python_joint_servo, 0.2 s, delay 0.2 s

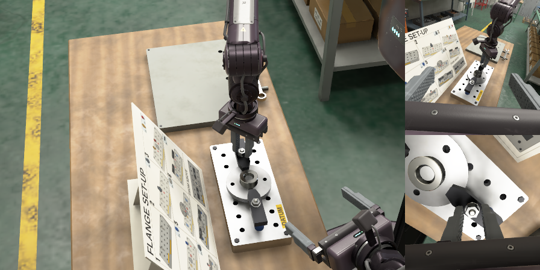R joints 96 32 -125 102 -58 -1 -54, 442 -151 65, 0 -1 -100, 54 -84 1, 26. L joints 44 75 -37 90 -66 58 -140, 492 272 339, 11 -95 -28, -98 -15 13, 110. Torso joints 843. Base. Camera 901 826 1208, -24 -66 -71, -93 38 -4
right.servo_j([1.684, 0.558, -2.181, 1.786, -1.015, -0.024, -0.950])
right.gripper.move(0.026)
left.servo_j([0.767, 1.308, -0.650, 1.564, -1.147, 1.014, -2.440])
left.gripper.move(0.110)
torso.move(0.843)
base.move(0.000, 0.000, 0.000)

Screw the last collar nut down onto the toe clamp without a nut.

right.servo_j([1.700, 0.557, -2.196, 1.793, -1.005, -0.017, -1.883])
left.servo_j([0.768, 1.308, -0.645, 1.565, -1.150, 1.014, -2.438])
torso.move(0.841)
